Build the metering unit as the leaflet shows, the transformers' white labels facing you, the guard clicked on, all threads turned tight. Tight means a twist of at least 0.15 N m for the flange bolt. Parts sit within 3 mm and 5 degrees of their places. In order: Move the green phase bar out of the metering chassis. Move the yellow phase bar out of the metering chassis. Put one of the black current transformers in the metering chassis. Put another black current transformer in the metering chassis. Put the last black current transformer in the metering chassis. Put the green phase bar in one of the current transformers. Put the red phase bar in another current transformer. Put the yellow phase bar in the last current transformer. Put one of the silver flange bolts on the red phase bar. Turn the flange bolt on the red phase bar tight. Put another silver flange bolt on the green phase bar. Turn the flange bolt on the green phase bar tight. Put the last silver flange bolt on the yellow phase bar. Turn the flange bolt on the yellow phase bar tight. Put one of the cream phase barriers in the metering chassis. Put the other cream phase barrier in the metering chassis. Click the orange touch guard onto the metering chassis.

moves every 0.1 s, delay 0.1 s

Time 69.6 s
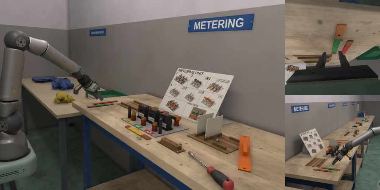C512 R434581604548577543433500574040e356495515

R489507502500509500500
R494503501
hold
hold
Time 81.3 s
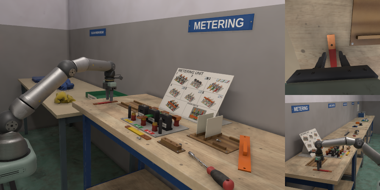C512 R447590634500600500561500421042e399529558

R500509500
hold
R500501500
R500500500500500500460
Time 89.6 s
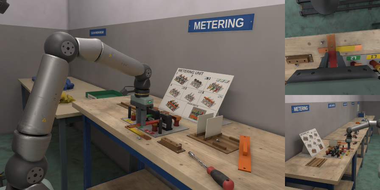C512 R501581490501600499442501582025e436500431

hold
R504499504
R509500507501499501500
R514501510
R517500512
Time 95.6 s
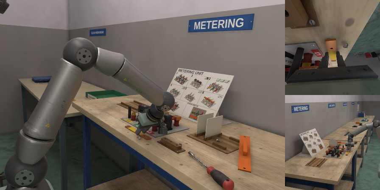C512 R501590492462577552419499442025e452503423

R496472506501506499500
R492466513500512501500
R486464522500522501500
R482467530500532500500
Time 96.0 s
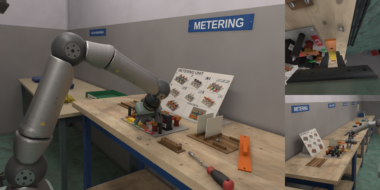C512 R498576498473577558409499459025e441499420

R478475533500538500500
R478486533501539500500
R481494528501533500500
R485498522500526501500
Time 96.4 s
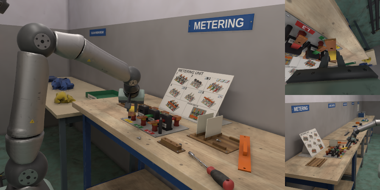C512 R488569512509577563401500514025e422495415

R487500520500523501500
R487500518500522500500
R488501517501520500500
R488501516501518500500
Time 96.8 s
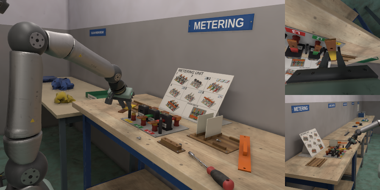C512 R483570520529577557411500545025e419495415

R488501514501518501500
R489502514501518501500
R491509512500519500500
R493516510500520500500
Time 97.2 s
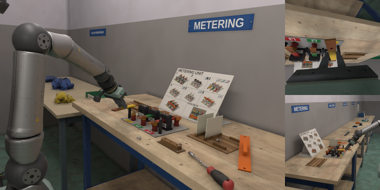C512 R478572526543577547427499568025e421495420

R496518507501518499500
R498516503501512499500
R499511500501506500500
R500505499
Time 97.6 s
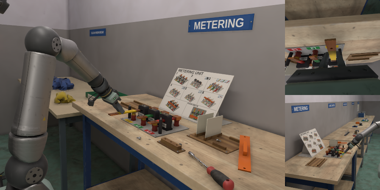C512 R477579528551577538441499581025e425497426

R501501500500501500500
hold
R500499500
R502499501
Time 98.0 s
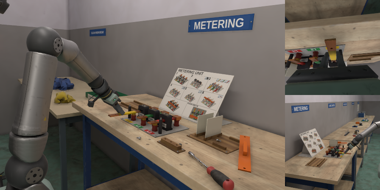C512 R477579528552577538442499581025e426497426

R506499504
R512499507501501499500
R516499510
R519500514
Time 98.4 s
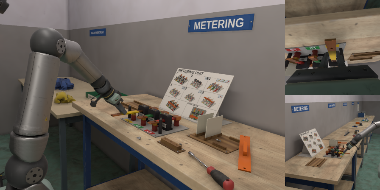C512 R482579531552576538442499582025e429498429

R522500516
R522499516
R520499514
R517500511
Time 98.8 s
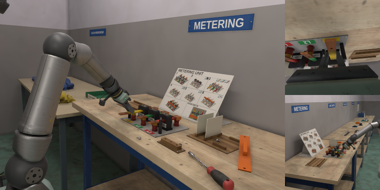C512 R491579538552576538442499582025e435501436

R515500510
R513499509
R511499509
R510499508
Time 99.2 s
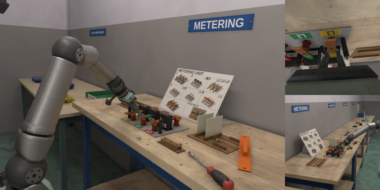C512 R497580542552576538442499582025e440503440

R509500506
R506499504
R502499502
hold
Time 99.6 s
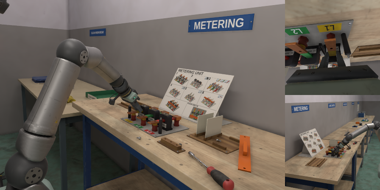C512 R500580544552576538442499582025e442504441

hold
R501500501500500500510
R501500501500500500508
hold
hold
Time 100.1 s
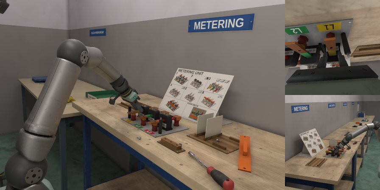C512 R500580544552576538442499582033e442504442

hold
hold
R498492497
R497485492499501501500
R500484476495505507500
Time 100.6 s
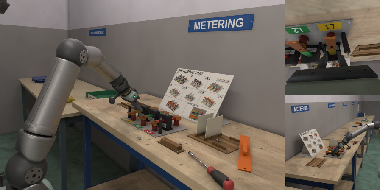C512 R499576543552577537443499582033e441503440

R505488460491511514500
R506491448489517521500
R505495443487521527494
R503498442488523533500
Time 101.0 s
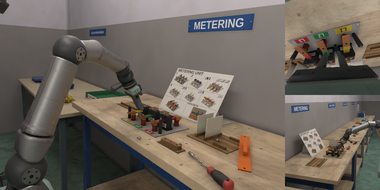C512 R501572522532594513464499593027e443502434

R502501443490525537500
R502503444493527539500
R502506446497527539500
R502509449501525537500
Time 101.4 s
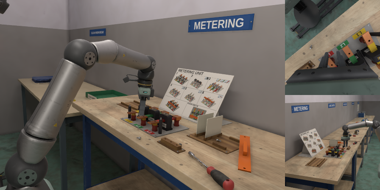C512 R502573498479598502504499600027e454505430

R503512453503523534500
R503515460504519527500
R503516468504514519500
R502512478503508512500
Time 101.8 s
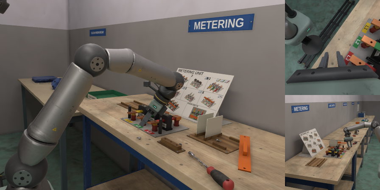C512 R503579480444581519532500595027e462508421

R503509486502504507500
R501505493501502503500
hold
hold
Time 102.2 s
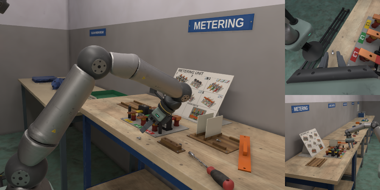C512 R503582476440577523536500593027e464509419

hold
R498506501500499500500
R496512502
R496514502500499500500e504502498
R495513502
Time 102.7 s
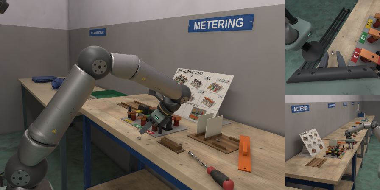C512 R502585477440577523535500594027e465509419

R496512502500499500500
R497509502
R498508501
R498507500
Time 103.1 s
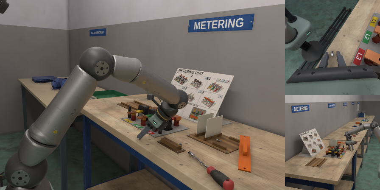C512 R501590477439576522534500594027e466510419

R498504500
hold
hold
R501500500500500500474
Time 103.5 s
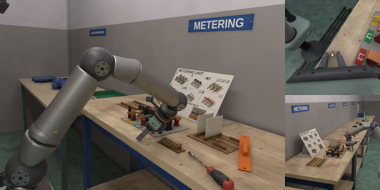C512 R500591477439577522534500594027e466510419

hold
R500500500
hold
hold
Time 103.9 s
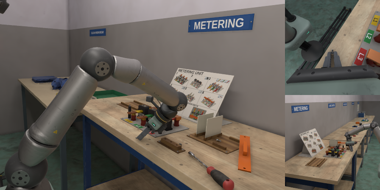C512 R500591477439577522534500594009e466510420

hold
R500491500
R500482501500500498500
R502476503498498492500
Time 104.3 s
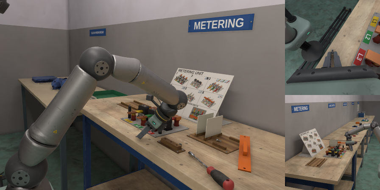C512 R500587478440577522534500594009e464509419

R506473507495495485500
R509476510492493475500
R512480512490491466500
R513484513491490462500
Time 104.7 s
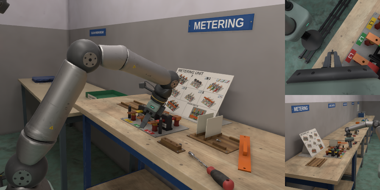C512 R503578481464593510526500597009e456505421

R515489515493489462500
R516493518494489461500
R517496521495490461500
R517499522497490461500
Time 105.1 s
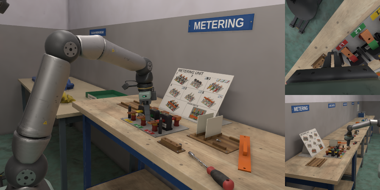C512 R511573489528596497508500600009e437498424

R516501523499490462500
R513502523501491467500
R510505521501492473500
R507507517501494480500
